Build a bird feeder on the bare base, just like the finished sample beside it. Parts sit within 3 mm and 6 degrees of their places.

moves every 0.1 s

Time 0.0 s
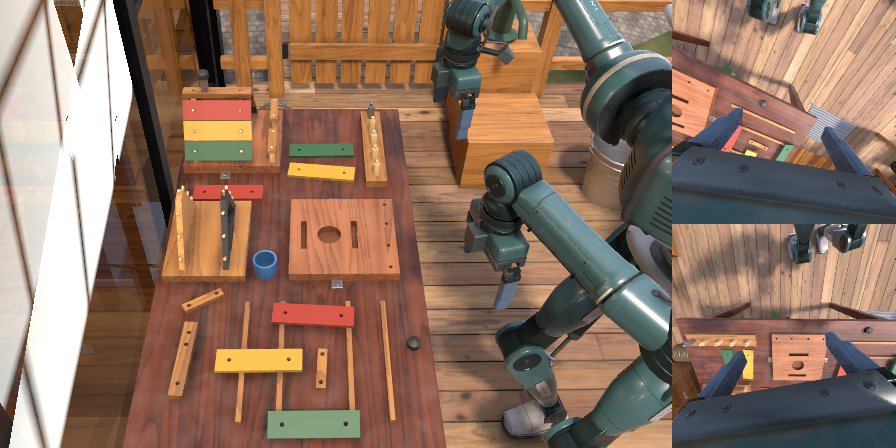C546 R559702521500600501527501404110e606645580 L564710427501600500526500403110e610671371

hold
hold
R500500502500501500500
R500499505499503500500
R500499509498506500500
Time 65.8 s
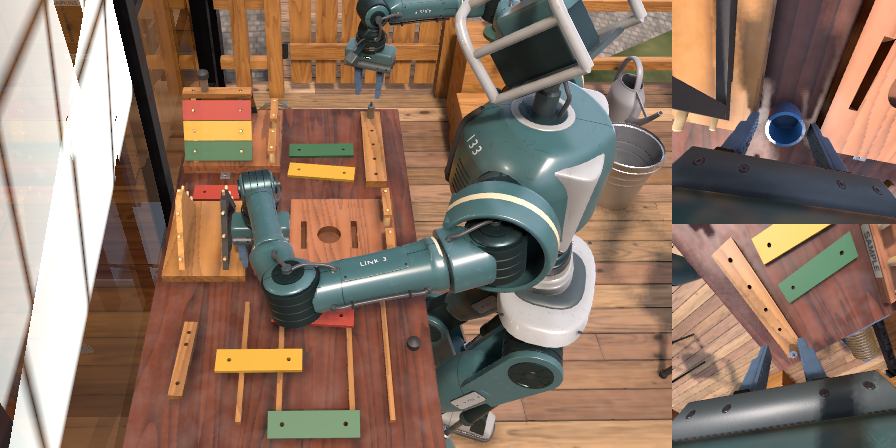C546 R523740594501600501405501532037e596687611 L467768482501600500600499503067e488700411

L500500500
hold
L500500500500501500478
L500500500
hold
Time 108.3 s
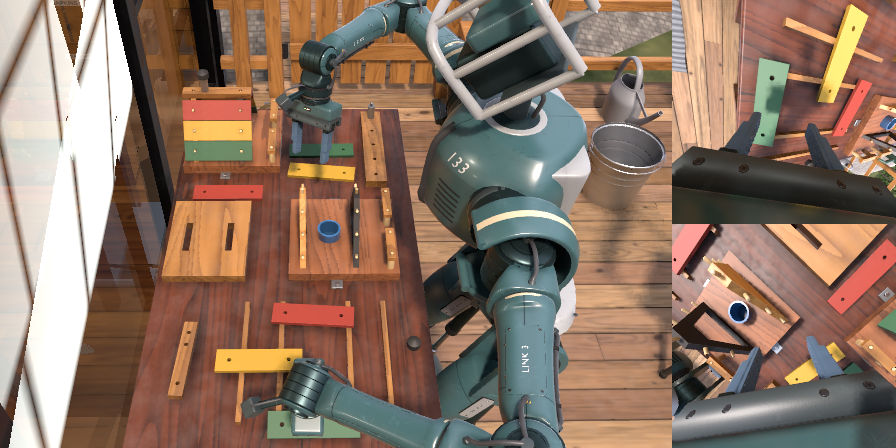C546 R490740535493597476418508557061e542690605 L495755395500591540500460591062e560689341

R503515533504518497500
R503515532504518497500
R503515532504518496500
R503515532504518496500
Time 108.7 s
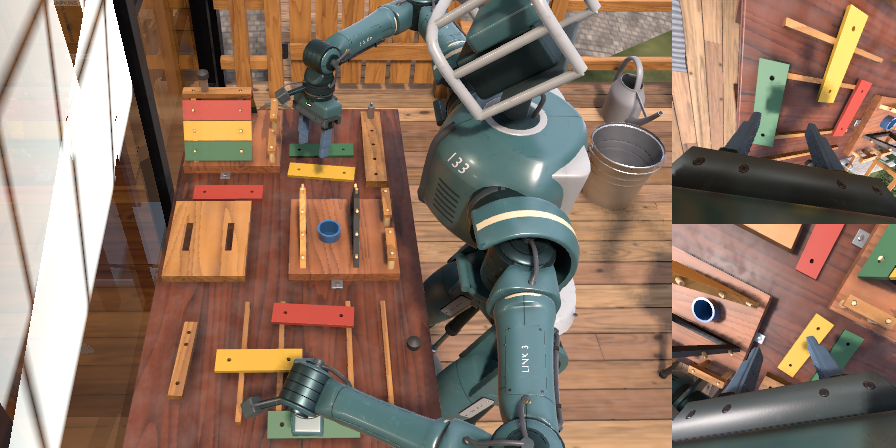C546 R492746550493598484437508578061e551690608 L495755395500591540500460591062e560689341

R504516532504518497500
R503516532504517497500
R503516532504517496500
R503517531504518497500
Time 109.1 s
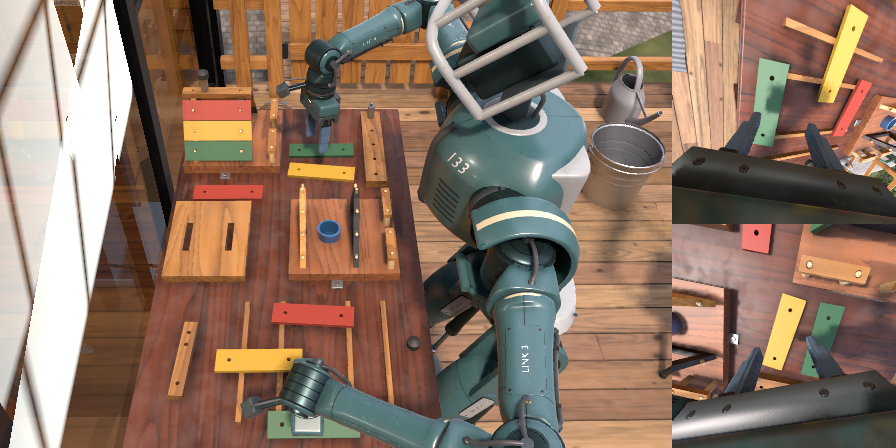C546 R493753563495599491460506592061e558690609 L495755395500591540500460591062e560689341

R503518531504518497500
R504518531504518497500
R504519528504517496500
R503520523504515497500
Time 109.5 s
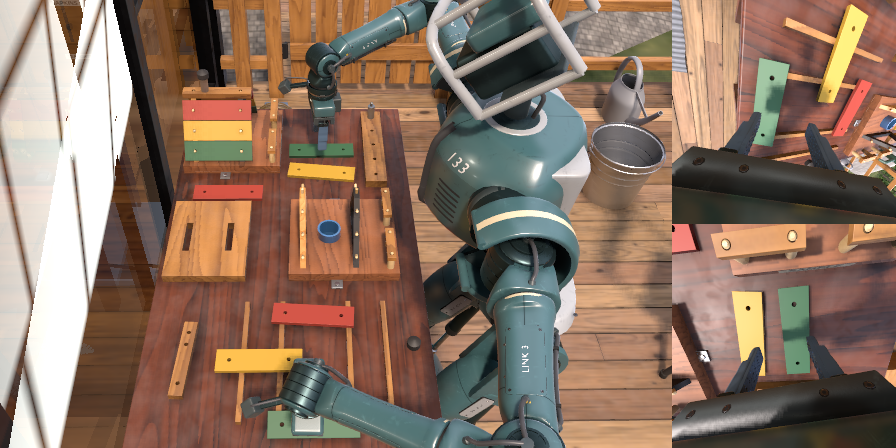C546 R495760575498600497483502598061e561690609 L495755395500591540500460591062e560689341

R501519517503512498500
R501516510502508499500
R501512503501504499500
R500507500
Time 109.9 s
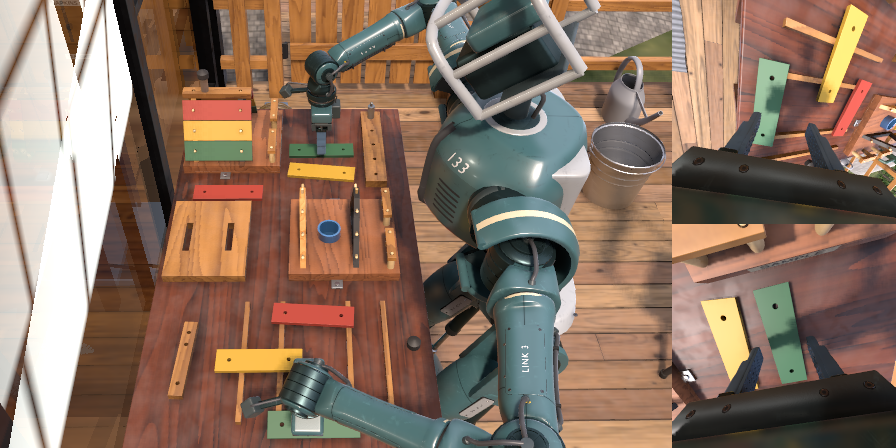C546 R495768579500600501496499600061e560690609 L495755395500592540500460592062e560689341

hold
hold
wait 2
R500506500
R501513501
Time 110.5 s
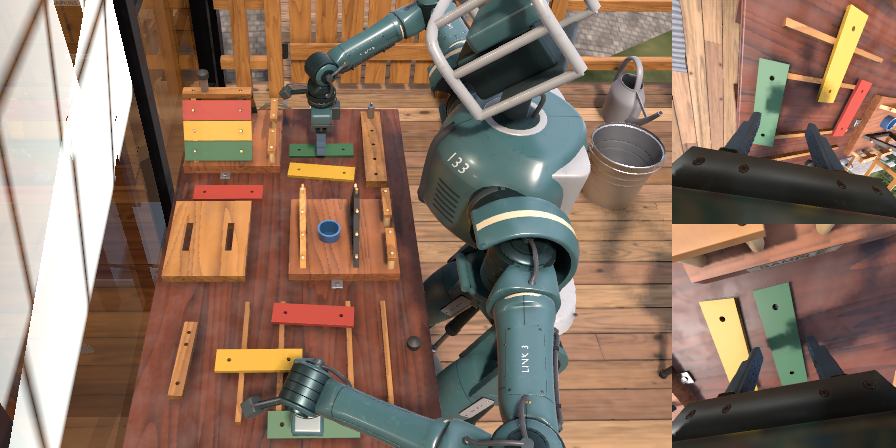C546 R495769579500600501496499600061e560691609 L495755395500591540500460591062e560689341

R501513501499500500500
R500509500
R500505500
R500502500
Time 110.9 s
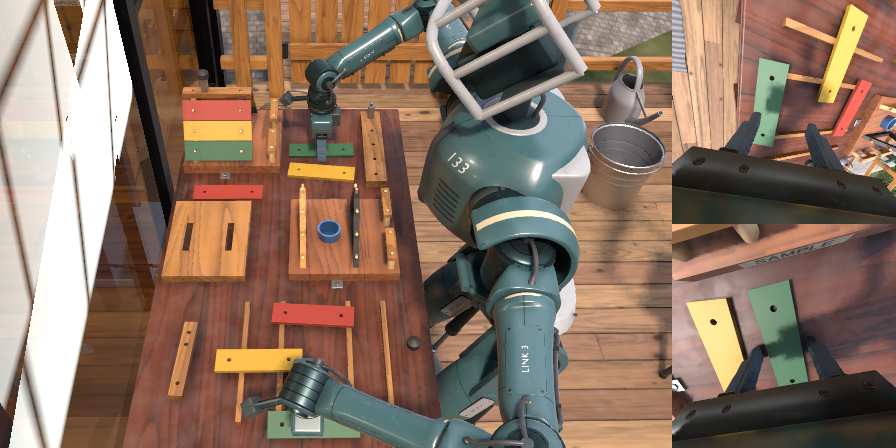C546 R495773580500600500496500600061e559692609 L495755395500592540500460592062e560689341

hold
R500500500500500500476
hold
hold
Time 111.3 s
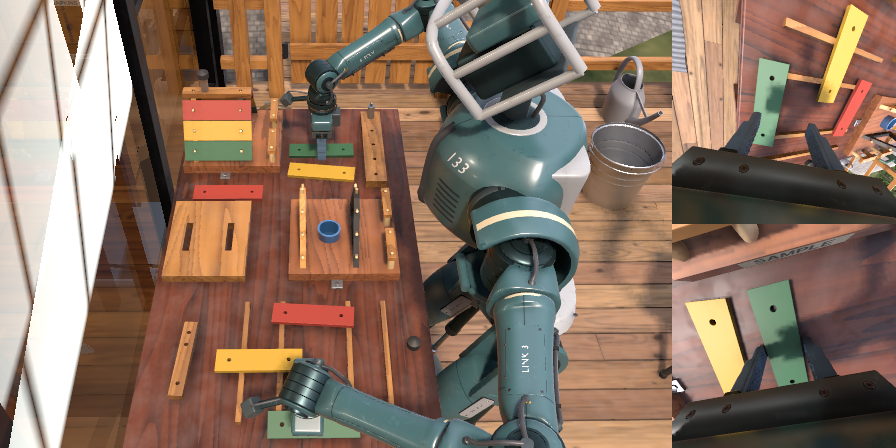C546 R495773580500600500496500600047e559692609 L495755395500592540500460592062e560689341

hold
hold
hold
hold
R500500500500500500490
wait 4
R500492499499500500500
R501484496496500500500
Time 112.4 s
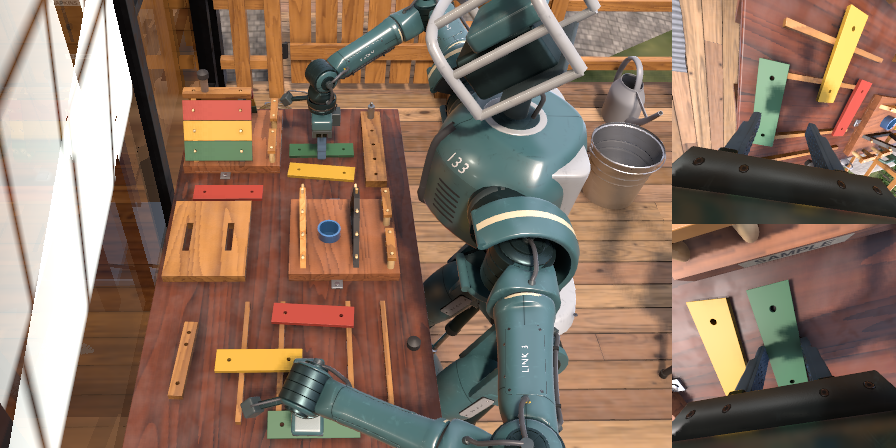C546 R496773579500600500496500600045e560691609 L495755395500592540500460592062e560689341

R502481488491500500500
R502482479485500499500
R502484474483500499500
R503486471482500500500
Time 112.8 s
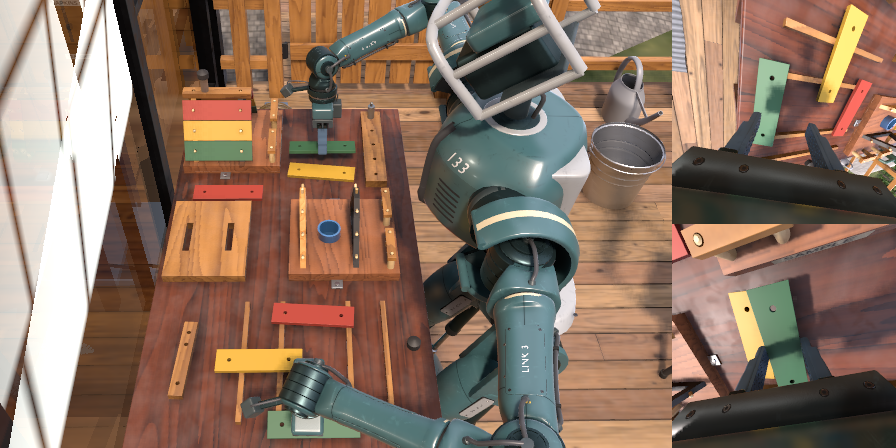C546 R496765572501598481496519598045e563690609 L495755395500592540500460592062e560689341

R504489469481500500500
R503490469481500499500
R503491470482500499500
R503491469482500499500
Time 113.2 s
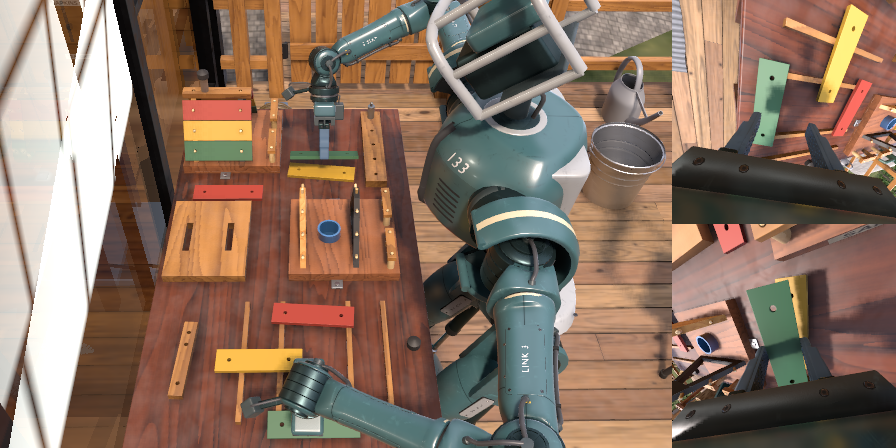C546 R498760558502589455496545589045e564689609 L495755395500592540500460592062e560689341

R504492469482500499500
R503493470482500500500
R503494470482500500500
R503495470482500499500
